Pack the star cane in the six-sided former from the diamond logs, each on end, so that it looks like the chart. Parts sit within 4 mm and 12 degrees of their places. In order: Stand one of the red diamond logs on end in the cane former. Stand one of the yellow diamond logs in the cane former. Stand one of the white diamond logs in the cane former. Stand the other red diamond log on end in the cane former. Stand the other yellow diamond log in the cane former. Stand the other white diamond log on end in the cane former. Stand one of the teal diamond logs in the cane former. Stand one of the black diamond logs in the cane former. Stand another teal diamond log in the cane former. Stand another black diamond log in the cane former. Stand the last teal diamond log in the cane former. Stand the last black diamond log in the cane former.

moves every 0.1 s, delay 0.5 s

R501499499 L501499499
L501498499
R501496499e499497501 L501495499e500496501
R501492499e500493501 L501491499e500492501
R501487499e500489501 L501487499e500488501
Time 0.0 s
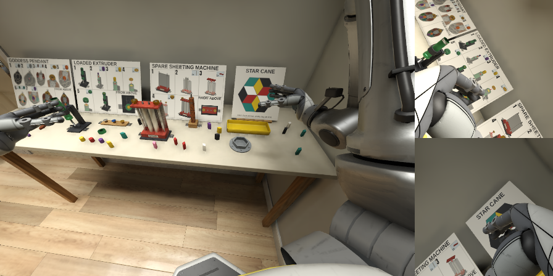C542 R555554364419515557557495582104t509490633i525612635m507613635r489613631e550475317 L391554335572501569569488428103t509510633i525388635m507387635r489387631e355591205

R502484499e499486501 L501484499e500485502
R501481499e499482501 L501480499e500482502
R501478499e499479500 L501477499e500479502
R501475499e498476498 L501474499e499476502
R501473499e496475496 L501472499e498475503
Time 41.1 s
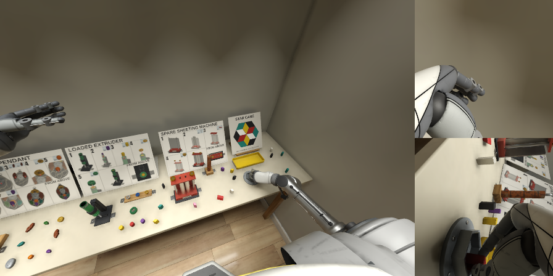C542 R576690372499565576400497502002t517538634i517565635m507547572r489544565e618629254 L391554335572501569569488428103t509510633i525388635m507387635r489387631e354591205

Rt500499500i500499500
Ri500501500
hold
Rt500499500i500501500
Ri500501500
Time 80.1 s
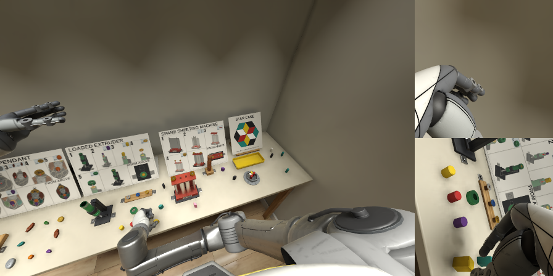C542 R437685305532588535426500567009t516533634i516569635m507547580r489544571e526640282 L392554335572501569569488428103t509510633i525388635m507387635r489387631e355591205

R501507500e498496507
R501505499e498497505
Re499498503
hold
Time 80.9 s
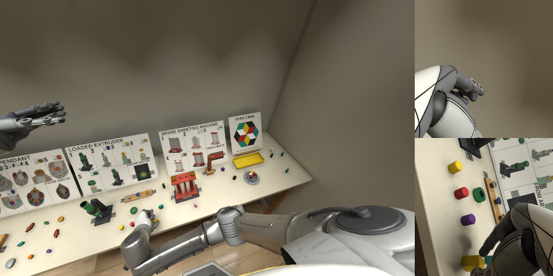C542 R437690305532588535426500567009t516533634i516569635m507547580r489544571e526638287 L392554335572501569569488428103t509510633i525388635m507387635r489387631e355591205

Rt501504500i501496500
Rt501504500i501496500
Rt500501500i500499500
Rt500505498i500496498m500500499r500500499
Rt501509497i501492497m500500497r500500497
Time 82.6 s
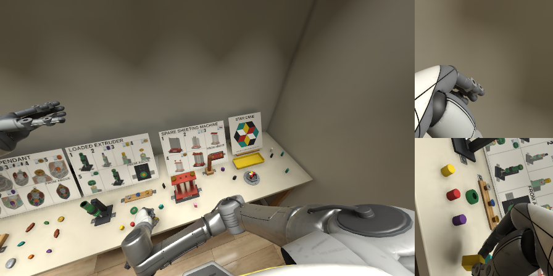C542 R439684306530588536423499564000t517539634i517564635m507547573r489545564e529634296 L392554335572501569569488428103t509510633i525388635m507387635r489387631e356591205

R550493521500486500500e563470524
R551494521500485500500e563465520
R552495521500485499500e563462515
R552496521500486500500e561459509
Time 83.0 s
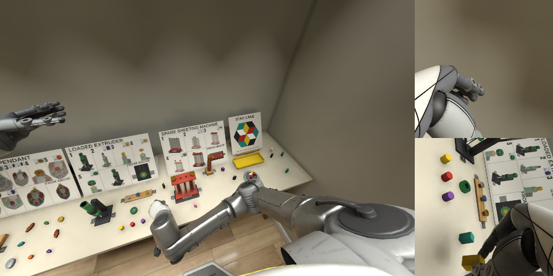C542 R456676313521588542411499545000t517539634i517564635m507547569r489546561e551629310 L392554335572501569569488428103t509510633i525388635m507387635r489387631e355591205

R551497521499486500500e558456504
R551497521499486500500e555454500
R552497521500486500500e550454496
R552498522500486500500
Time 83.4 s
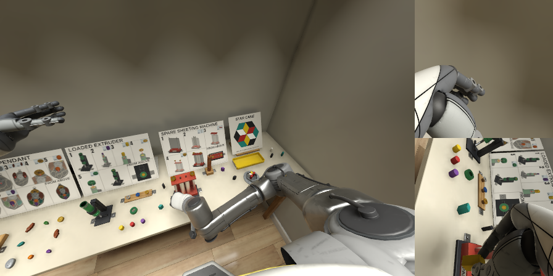C542 R476673322511588546403499525001t517539634i517564635m507548568r489546560e578617320 L392554334572501569569488428103t509510633i525388635m507387635r489387631e355591204

R551498523499486500500
R551498522499486500500
R552499522500486500500
R552500522500486500500
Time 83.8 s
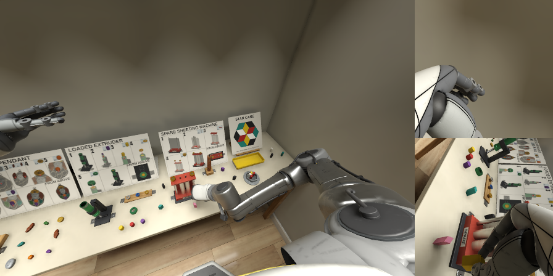C542 R496672331502588547400500504001t517539634i517564635m507548568r489546560e602599322 L392554334572501569569488428103t509510633i525388635m507387635r489387631e355591204

R551500522500486500500
R551500522500485500500
R551501522500485500500
R551501522500485500500e507493493
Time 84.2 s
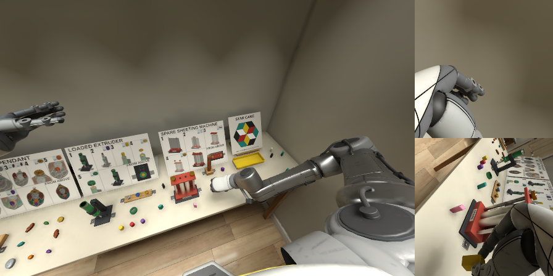C542 R517671341492588546401500484001t517539634i517564635m507548568r489546560e620582317 L391554334572501569569488428103t509510633i525388635m507387635r489387631e355591204

R550502522500485500500e504495496
R550503521500485499500e499499502
R549504521499485499500
R547505521499484499500
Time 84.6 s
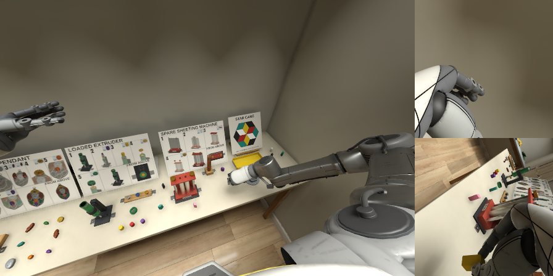C542 R538671350482588544407500463001t517539634i517564635m507548568r489546560e630572309 L391554334572501569569488428103t509510633i525388635m507387635r489387631e354591204

R536507517500486500500
R523509511500489499500
R511508504500493499500
hold
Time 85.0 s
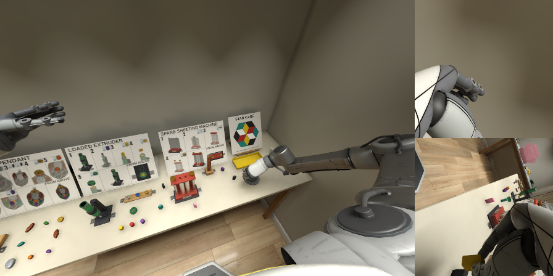C542 R559672359472588539418499443001t517539634i517564635m507548568r489546560e633570307 L391554335572501569569488428103t509510633i525388635m507387635r489387631e354591204

R500500499
hold
hold
R499503500
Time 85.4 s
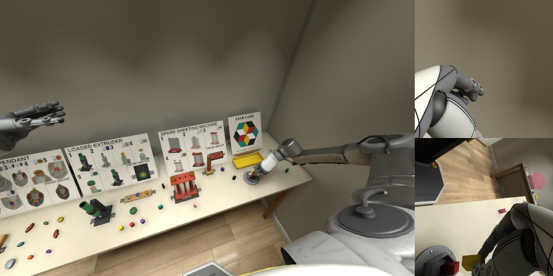C542 R574675366465588532431499427001t517539634i517564635m507548568r489546560e629573310 L391553334572501569569488428103t509510633i525388635m507387635r489387631e354591204

R499507500500501499500
R499508499
R500507499t501510497m500501499r500501500
R500508499t501510497
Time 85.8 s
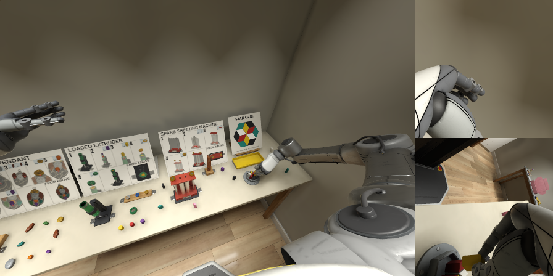C542 R576676367464588531433499426001t517539634i517564635m507548568r489546560e628574311 L392553334572501569569488428103t509510633i525388635m507387635r489387631e354591204

R500509498t501510497
R500509499t501510497
R500509499t501510497
R500509499t501510497
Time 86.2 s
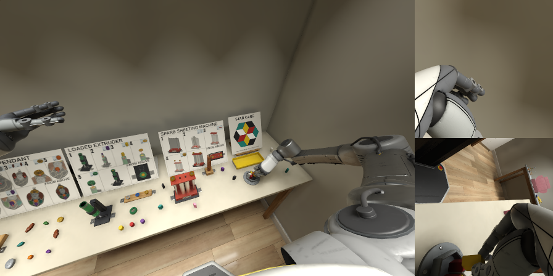C542 R575678367465588531432499426001t517539634i517564635m507548568r489546560e627576311 L391554334572501569569488428103t509510633i525388635m507387635r489387631e354591204

R500509499t501510497
R500508499t501510497
R500507499t501510497
R500505499t501510497
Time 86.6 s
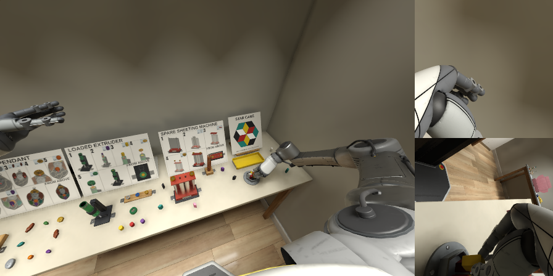C542 R575682367465588531432499426001t517539634i517564635m507549567r489547560e626579312 L391553334572501569569488428103t509510633i525388635m507387635r489387631e354591204

R500504498t501510497
R500503498t501510497
R500501499t501510497
Rt501510497
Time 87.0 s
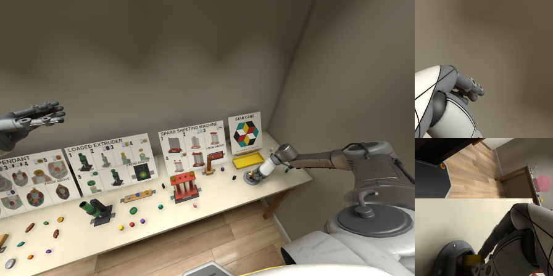C542 R575686367465588531432499426001t517539634i517564635m507549567r489547560e624583312 L391553334572501569569488428103t509510633i525388635m507387635r489387631e354591204

Rt501510497
Rt501510497
Rt501510497
Rt501510496
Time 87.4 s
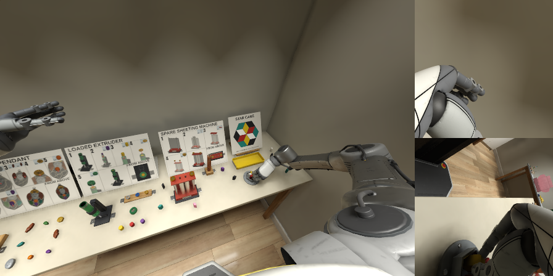C542 R575689367465588531432500426001t517539634i517564635m507549567r489547560e623585312 L391553334572501569569488428103t509510633i525388635m507387635r489387631e354591204

Rt501510496
Rt501510497
R499499498t501510497
Rt501510497
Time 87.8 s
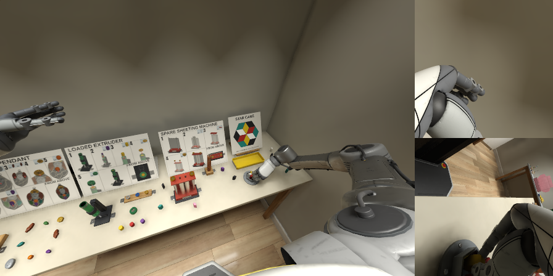C542 R575689367465588531432500426001t517539634i517564635m507549567r489547560e623585312 L391554334572501569569488428103t509510633i525388635m507387635r489387631e354591204

Rt501510497
Rt501510497
Rt501510497
Rt500505499i501495499
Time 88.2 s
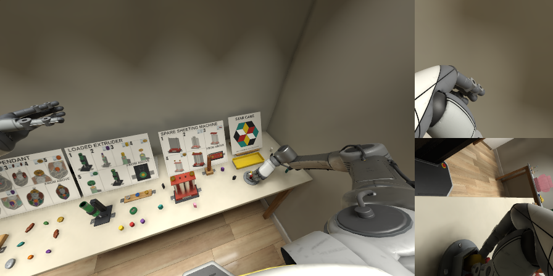C542 R575689367465588531432500426001t517539634i517564635m507549567r489547560e623585312 L391553334572501569569488428103t509510633i525388635m507387635r489387631e354591204

Rt500500499i500499500
R500497499t500499500i500501500
R500493499
R500488500
R501485500500502501500
R504485503501506501500
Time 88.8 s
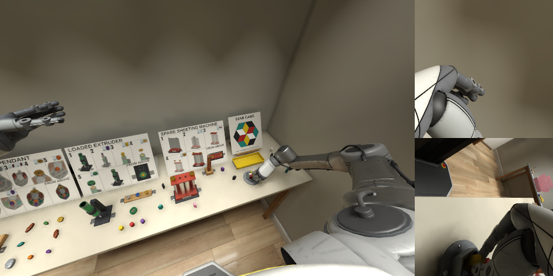C542 R575689367465588531432500426002t517539634i517564635m507549567r489547560e623585312 L391553334572501569569488428103t509510633i525388635m507387635r489387631e354591204

R508488508502512501500
R513491514502516502500t500501500
R516493519503518503500
R519495522503519502500i500499499
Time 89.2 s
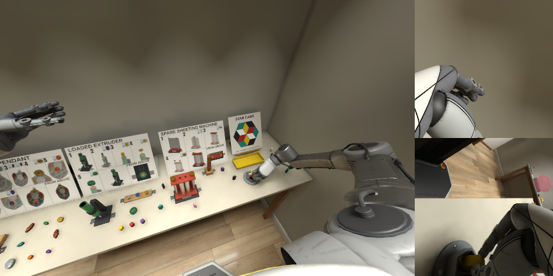C542 R575686367465588532432500427004t516537634i517565635m507549567r489547560e624583312 L391553334572501569569488428103t509510633i525388635m507387635r489387631e354591204

R519497524503519502500
R519497525504519501500t501502499
R520497525504519501500i500499500
R521497526504519501500
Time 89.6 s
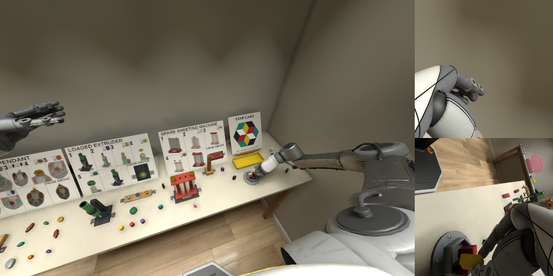C542 R579681372470587539420499441004t516537634i517565635m507549567r489547560e628580309 L391553334572501569569488428103t509510633i525388635m507387635r489387631e354591204

R520499526504519500500t500499500i500502500m499498513r500496511e499506497
R520499526505519500500t500503499i500498499m499498512r500497510e499507497
R520499527505519500500t500507498i501493498m500500505r500499504
R520500527504520499500t500509498i501491498m500500497r500500497
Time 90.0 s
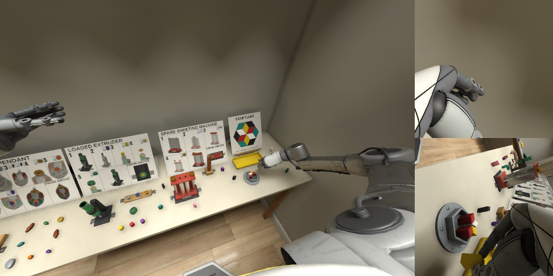C542 R588680383481585550406499465003t517538634i517565634m507549567r489547560e630581305 L391554334572501569569488428103t509510633i525388635m507387635r489387631e354591204

R520499528504520499500t500508498r500500497
R520500527504519499500t500508498m500500497r500500497
R519501527504519499500t500507498i501494498m500500497r500501497
R519501527504519498500t500504499i501496499m500500497r500501497
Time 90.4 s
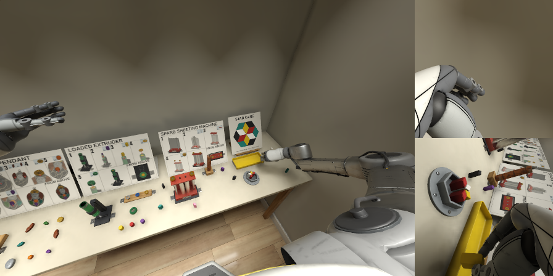C542 R598679395495582557400499492001t517539633i517566634m507547578r489544569e631584303 L391554334572501569569488428103t509510633i525388635m507387635r489387631e354591204

R519501527504519498500t500502499i500498499m500500497
R518502527504519498500t500501500i500499500m500501499r500501500
R518503526504520498500t500501500i499500500m500500501r500500502
R516504525504520497500i500499500m500500503
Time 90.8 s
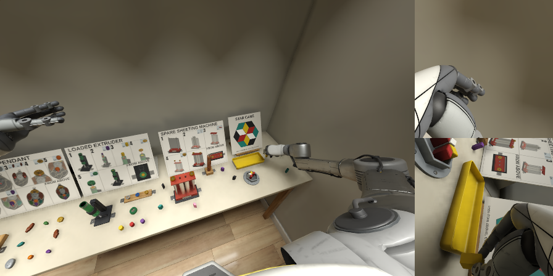C542 R607680408512579560402500520000t517540633i517565635m507547574r489544565e628589303 L391553334572501569569488428103t509510633i525388635m507387635r489387631e354591204

R515504523504519497500t500501500i500499500m500500503r500499502
R511506518503516497500m500500503r500499502
R506509510502512498500i500499500m500500503r500499503
R502508504502508498500
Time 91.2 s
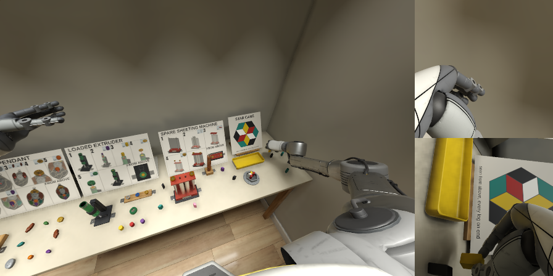C542 R616681420530576558411500546002t517539634i517566635m507548571r489545563e623596306 L391553334572501569569488428103t509510633i525388635m507387635r489387631e354591204

R500503501501504499500m500500502r500500502
R499500499t499500500m500500502
Rr500500501
Rr500500501
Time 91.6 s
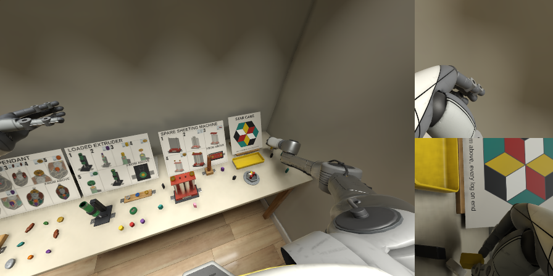C542 R623684428545573551425500567002t517539634i517566635m507547574r489544566e612604310 L392554334572501569569488428103t509510633i525388635m507387635r489387631e354591204

Rt500504499i501496499
Rt500509497i501492497m500500498r500500498
Rt501511497i502490497m500500497r500500497
Rt500510497m500500497r500500497
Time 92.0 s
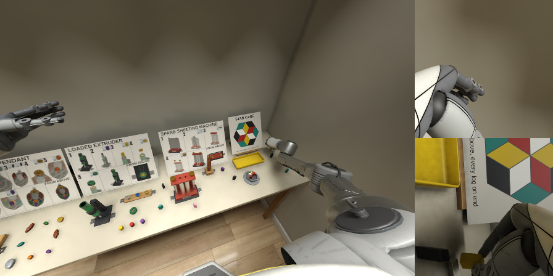C542 R623685429549572549429500570002t517538634i517566635m507547577r489544568e608608311 L392553334572501569569488428103t509510633i525388635m507387635r489387631e354591204

R500494498t500510497m500500497r500500497
R500486498500499500500t500509497i501490497m500500497r500501497
R498480495500495500500t500509497m500500497r500501497
R494480488500489500500t501509497m500500497r500501497
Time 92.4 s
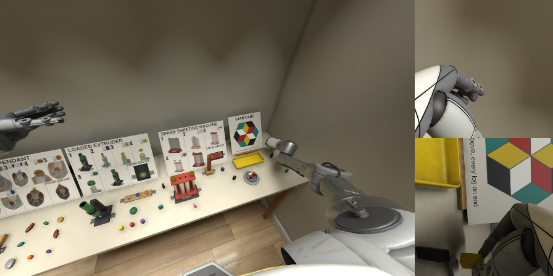C542 R623685429549572549429500570000t517540634i517565635m507547576r489544568e607609311 L392554334572501569569488428103t509510633i525388635m507387635r489387631e354591204

R490483482500485500500t500510497m500500497
R487486477499483501500t500510497m500501497r500501498
R485489474499481501500t500510497
R483492473499481501500t500510497r500501499
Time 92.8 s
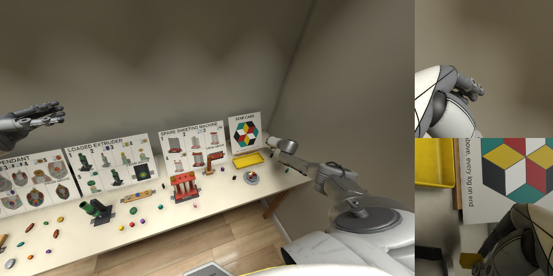C542 R623682429548572550428500569000t517540634i518565635m507547572r489544564e610607310 L392554334572501569569488428103t509510633i525388635m507387635r489387631e354591204

R482493473499481501500t500510497
R482494472499482501500t500510497
R482494472499482501500t500510497
R482496472499481501500t500510497
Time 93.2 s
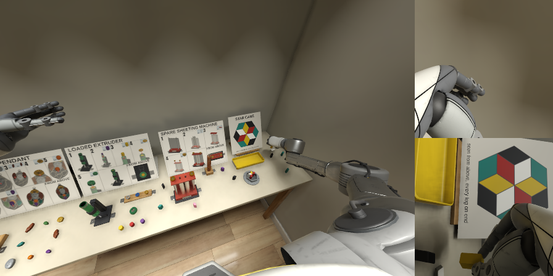C542 R618675422537572559415501552000t517540634i517565635m507548569r489546561e622598304 L391553334572501569569488428103t509510633i525388635m507387635r489387631e354591204

R482496472499481501500t500510497
R481497472499482501500t500510497
R481497472499482500500t500510497
R482497472498481500500t500510497
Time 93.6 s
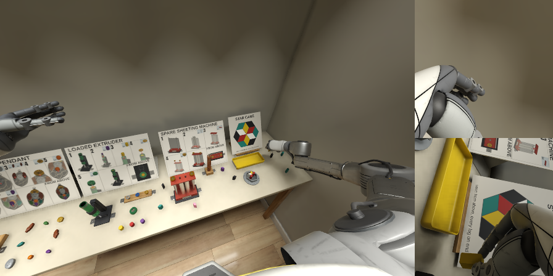C542 R610672411520573566404501528000t517540634i517565635m507548568r489546560e630591299 L391554334572501569569488428103t509510633i525388635m507387635r489387631e354591204

R481498472498481501500t500510497
R481499473499481501500t500510497
R481500473499481500500t500510497
R481500473499481500500t500510497
